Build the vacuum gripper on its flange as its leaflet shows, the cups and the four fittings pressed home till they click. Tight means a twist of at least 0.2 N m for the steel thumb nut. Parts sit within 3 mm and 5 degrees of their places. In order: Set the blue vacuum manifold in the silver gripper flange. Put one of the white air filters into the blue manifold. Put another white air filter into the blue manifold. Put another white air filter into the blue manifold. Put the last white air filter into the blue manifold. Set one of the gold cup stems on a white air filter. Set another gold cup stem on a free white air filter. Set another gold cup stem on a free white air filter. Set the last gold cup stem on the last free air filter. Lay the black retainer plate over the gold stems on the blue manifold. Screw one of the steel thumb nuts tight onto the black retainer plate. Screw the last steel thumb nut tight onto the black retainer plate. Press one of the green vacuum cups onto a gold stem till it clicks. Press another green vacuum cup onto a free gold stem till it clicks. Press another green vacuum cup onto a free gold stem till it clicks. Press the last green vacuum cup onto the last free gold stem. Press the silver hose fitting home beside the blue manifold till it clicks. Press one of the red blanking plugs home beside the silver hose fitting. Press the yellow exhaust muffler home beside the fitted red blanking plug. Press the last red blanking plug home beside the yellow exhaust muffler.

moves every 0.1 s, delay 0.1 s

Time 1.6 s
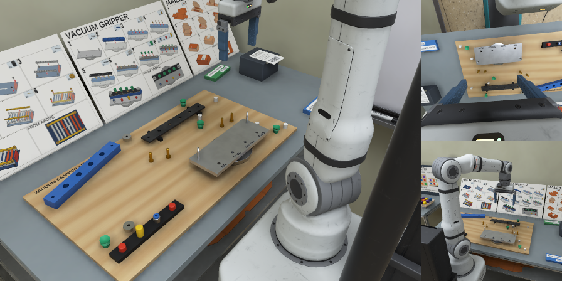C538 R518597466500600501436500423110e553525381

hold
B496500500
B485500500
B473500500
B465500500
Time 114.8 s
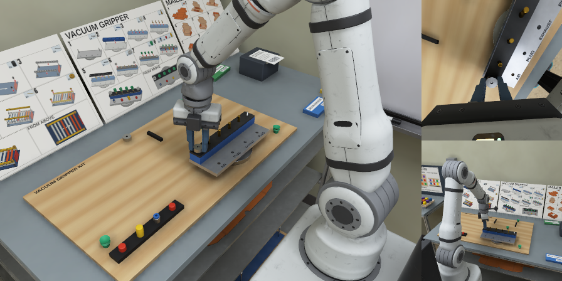C538 R493652439500600501595500469025e543531392

R500499500500559501500
R500499500500560501500
R500499500500560500500
R500499500501559500500
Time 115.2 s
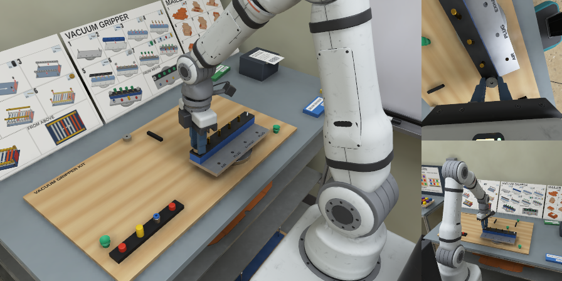C538 R493652439500600500541501409025e543531392

R500499500501559500500
R500499500501560500500
R500499500500560501500
R500499500500559501500
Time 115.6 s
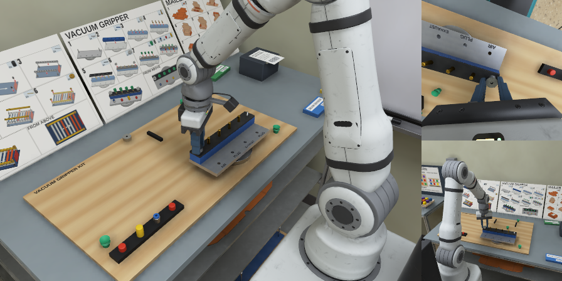C538 R493652439500600501461501408025e543531392

R500499500500559500500
R500499500500560500500
R500499500500560500500
R500499500501559500500
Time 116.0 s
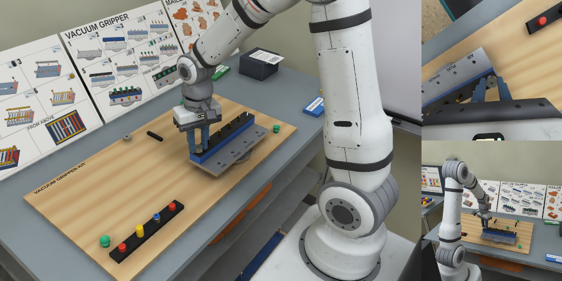C538 R493652439500600500406500466025e543531392

R500499500501559500500
R500499500500560501500
R500499500500560501500
R500499500500561501500
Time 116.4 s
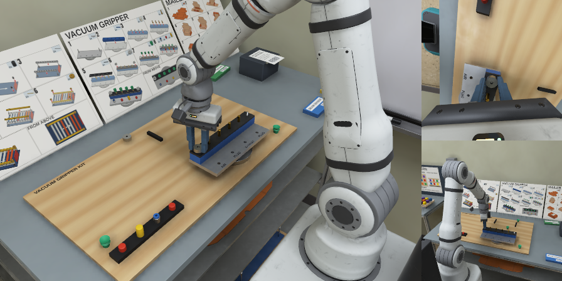C538 R493652439500600501411500545025e543531392

R500499500500557500500
R500500500500537500500
R500500500500515500500
hold
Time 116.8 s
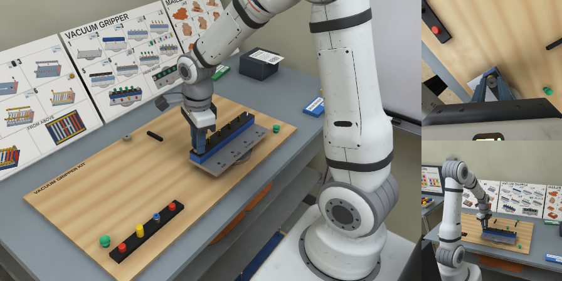C538 R493652439500600500462500593024e543531392

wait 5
R500501500
hold
hold
R500501500500501500510
R500501500500501500509
hold
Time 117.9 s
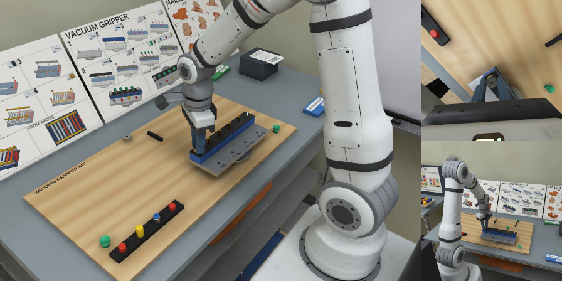C538 R493652439500600500464499593023e543531392

hold
hold
hold
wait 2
R500499500500477500500
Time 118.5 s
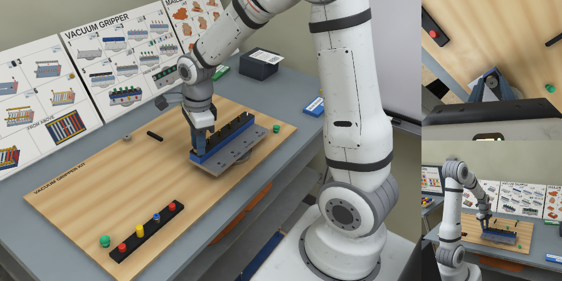C538 R493652439500600500465499594032e543531392

R500499500500454500500
R500500500500441500500
R500500500500440500500
R500500500500439500500
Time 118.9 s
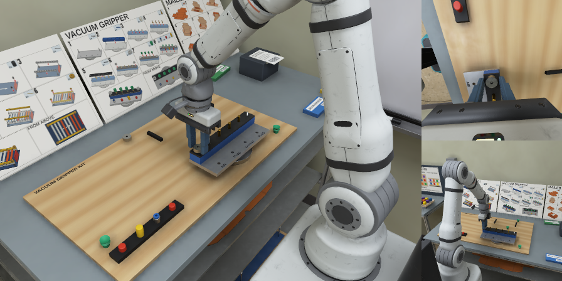C538 R493652439499600501418499557032e543531392

R500500500500439500500
R501500500500440499500
R501500500500440499500
R500499500500440500500
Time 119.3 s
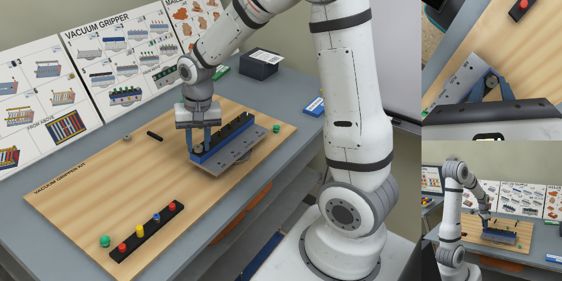C538 R493652439500600501403500477032e543531392

R500498500500444500500
R500491500500463500500
R497485501500484500510
R484486509500495500500
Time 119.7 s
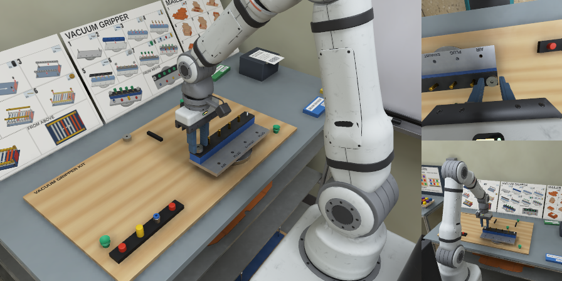C538 R493650439499600501436500423032e543531391

R468493518500495500500
R457503525500493499500
R454508527500491500500
R455511526500490500500
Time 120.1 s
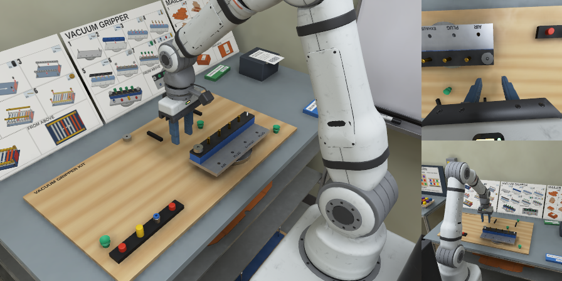C538 R480648446500600501442501419042e538533395

R454511527500490500500
R454512527500490500500
R454512527500489501500
R454512526500489501500
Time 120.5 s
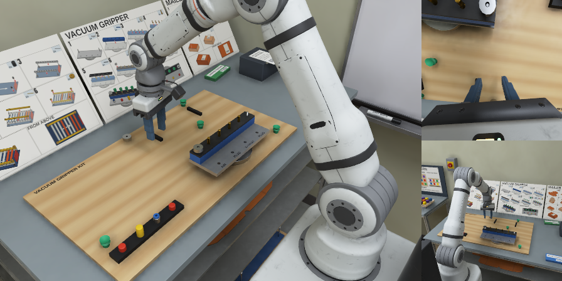C538 R461653457500600500454500411042e523543405

R455512526501490501500
R458513524501490500500
R464514521501490500500
R476513514500491501500
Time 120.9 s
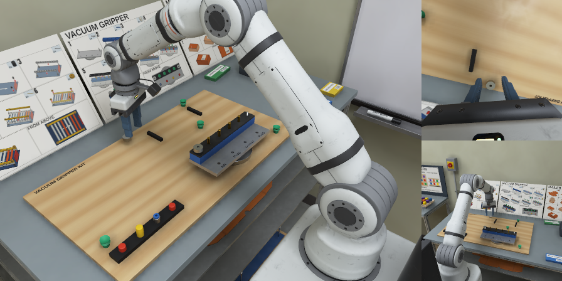C538 R444658467501600501468501405042e510557414

R488512507500493501500
R497506502
hold
R500500500
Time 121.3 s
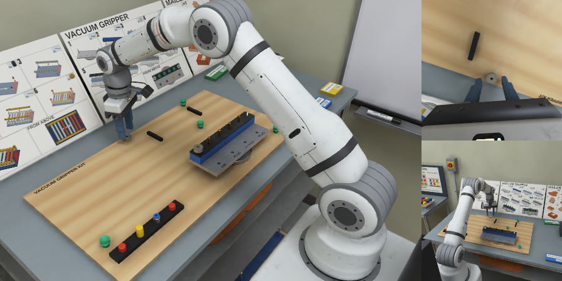C538 R439662470500600501476500403042e505564418

hold
hold
R500505500
R500510500
R500513500
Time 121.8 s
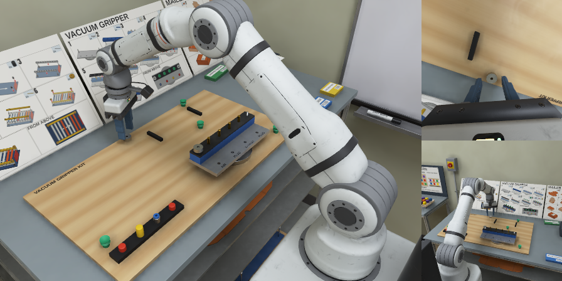C538 R439662470500600501476501403042e505564418

R500512500
R501509500
R500505500
hold
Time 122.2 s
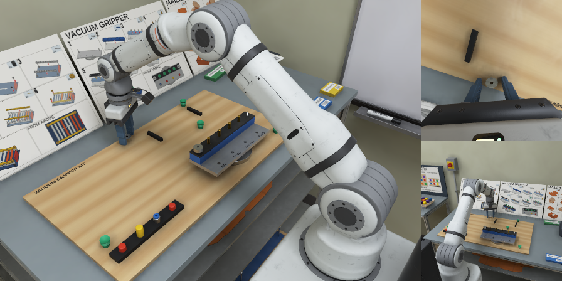C538 R439667470500600501476501403042e504566419

R500500500
R500500500500500500460
R500500500500500500460
R500499500500500500460
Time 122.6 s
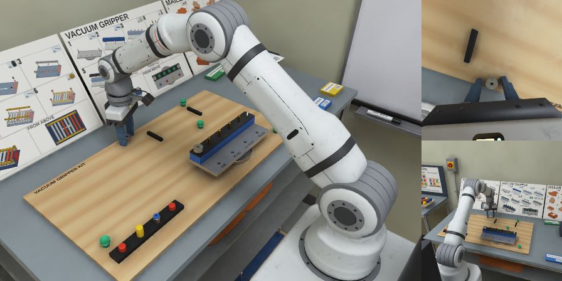C538 R439668470500600501476501403040e504566419

R500499500500500500465
hold
hold
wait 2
R504492500
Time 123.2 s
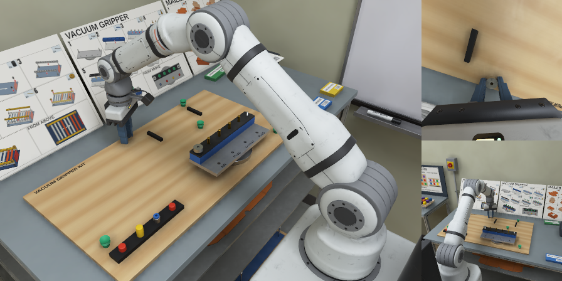C538 R439668470500600501476501403025e504566419

R509483501
R525477504
R541478507
R552481510
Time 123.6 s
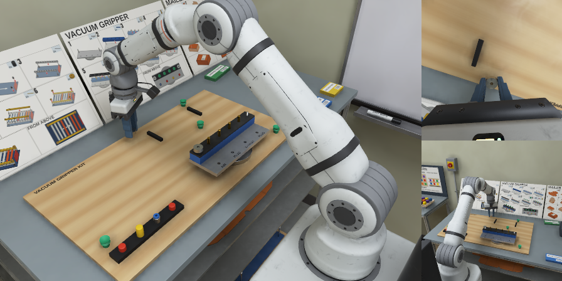C538 R445661471500600501476501403025e507562418

R555484510
R555486510
R555486510
R556486510
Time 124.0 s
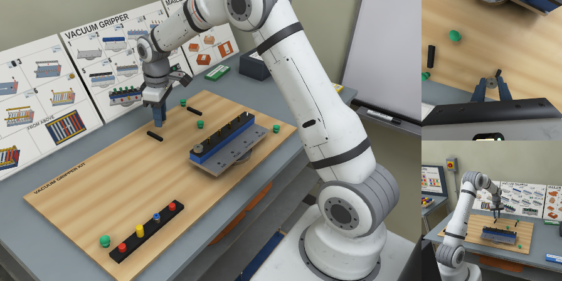C538 R467655475499600501476501403025e521551417

R556486510
R556486510500499500500
R556486510
R556486510
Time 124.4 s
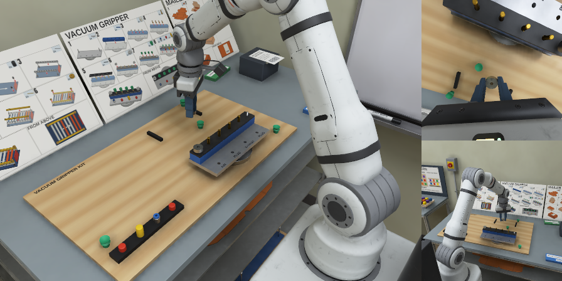C538 R490650479499600501476501403025e534543415

R555486510
R555488509
R555491507
R552499503
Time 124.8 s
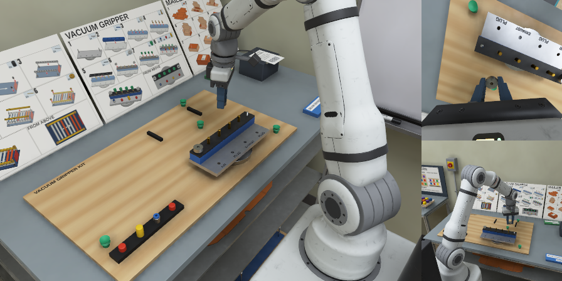C538 R512645483499600501477501403025e545538412

R545507498
R529512495
R514512495
R504508497
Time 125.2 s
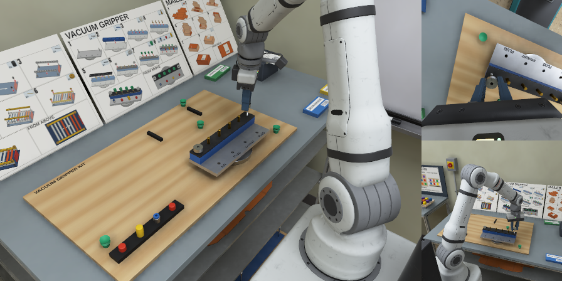C538 R528647482499600501476501403025e553535410

hold
hold
hold
R500501501
R501502501
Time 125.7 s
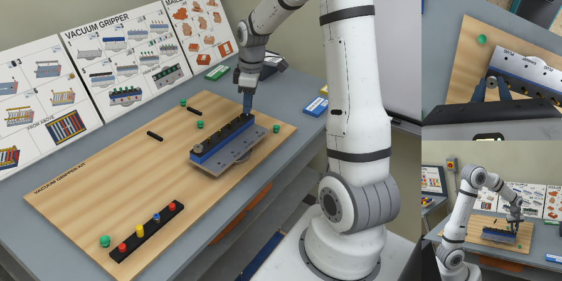C538 R528649482500600501476501403025e553535410

R501504501
R500504500
R500505500
R500505500
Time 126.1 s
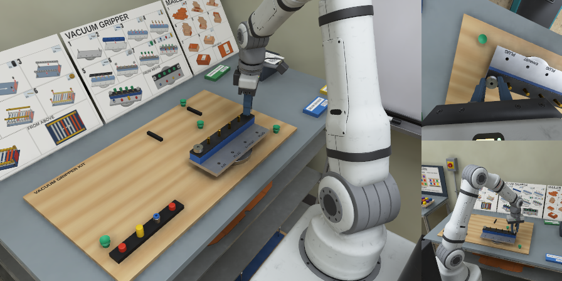C538 R528650482500600501476501403025e553536411

R500504500
R500503499
R500502499
hold
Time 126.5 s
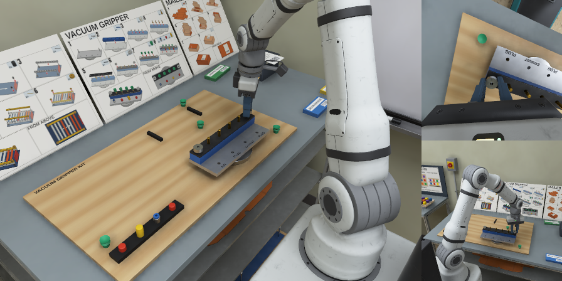C538 R528652482500600501476501403025e552536412

hold
hold
R500500500500521500500
R500500500500543500500
R500500500500556500500
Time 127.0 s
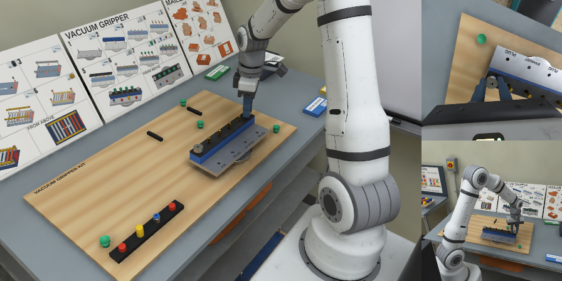C538 R528652482500600501468501405025e552536412

R500500500500557500500
R500500500500557500500
R500500499500556500500
R500500499500556501500
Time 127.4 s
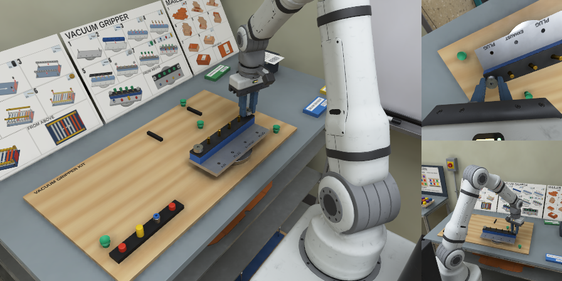C538 R528652482500600501411500455025e552537413

R500499499500557501500
R499499499500557500500
R499499499500557500500
R499499499500557501500
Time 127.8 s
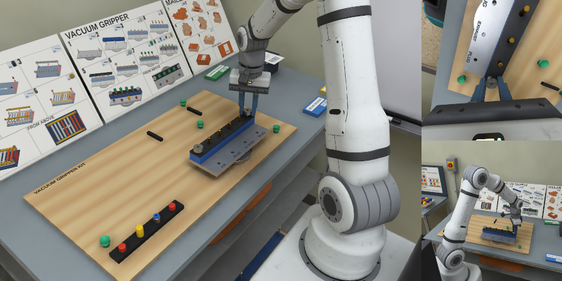C538 R529652482500600501405500531025e552537413

R499499499500557501500
R499499499500556501500
R499499500500556501500
R499499500500557500500
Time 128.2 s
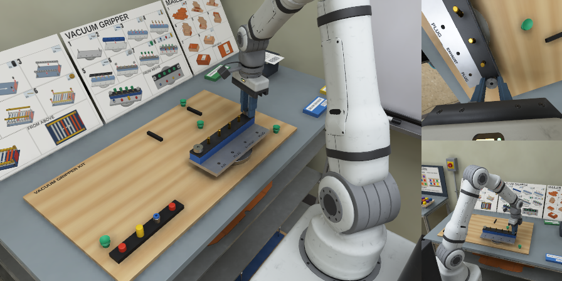C538 R529652482500600501455500589025e552537413

R499499500500557500500
R499499500501557500500
R499499500501557500500
R499499500501557500500
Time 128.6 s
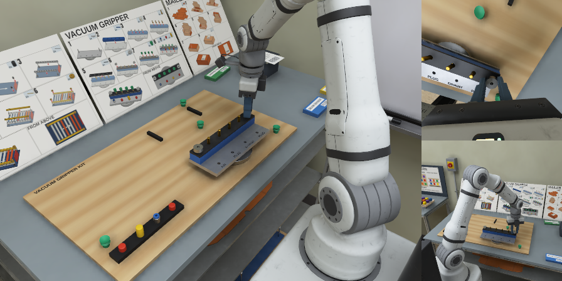C538 R529652482500600500532500595025e552537413

R499499501501553500500
R499499501501535500500
hold
hold
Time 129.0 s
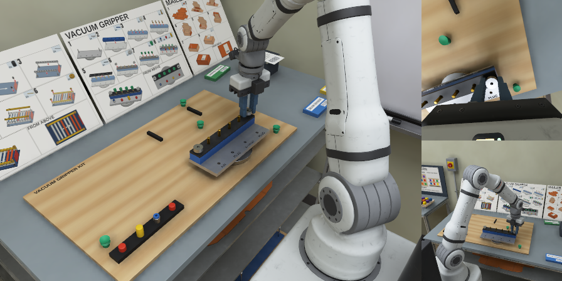C538 R529653482500600500584500554025e552537413

hold
R499499501501498500510
R499499501501492500507
R500499501501473500500
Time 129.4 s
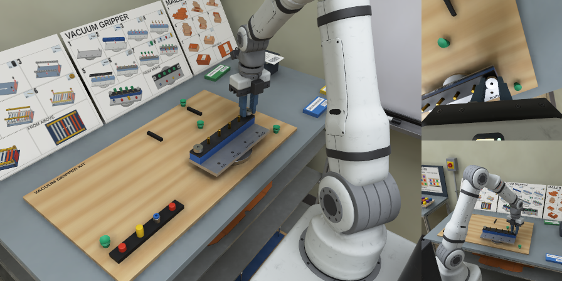C538 R529652482500600500585500553026e552537413

R500500500500453500500
R501500500500442500500
R500500500500440500500
R500500500500440500500
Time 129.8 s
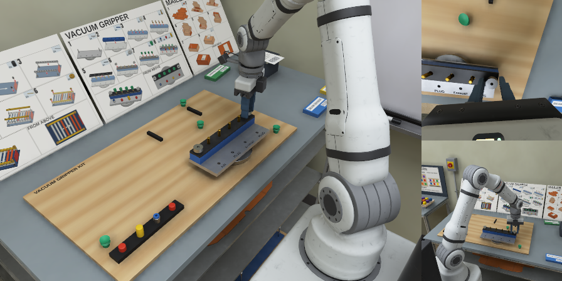C538 R529652482500600501537499593032e552537413

R500500500500440500500
R500500500500440500500
R500499500500441500500
R500499500500441500500
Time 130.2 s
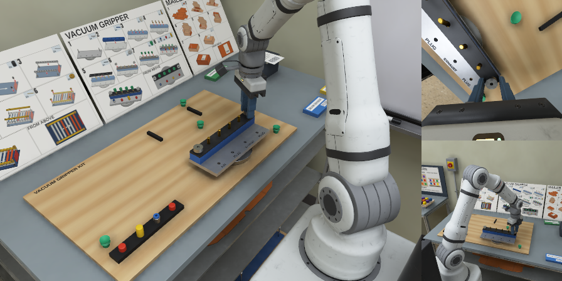C538 R528652482500600501456499590032e552536413

R500500500500440500500
R500500500500440500500
R500500500500440499500
R500500500500440499500
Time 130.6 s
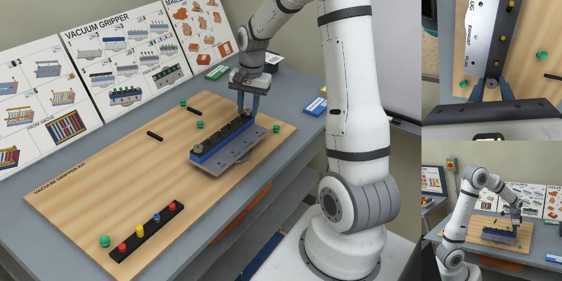C538 R528652482499600501404499529032e552536412

R500500500500440500500
R500500500500440500500
R501499500500440500500
R500500500500440499500
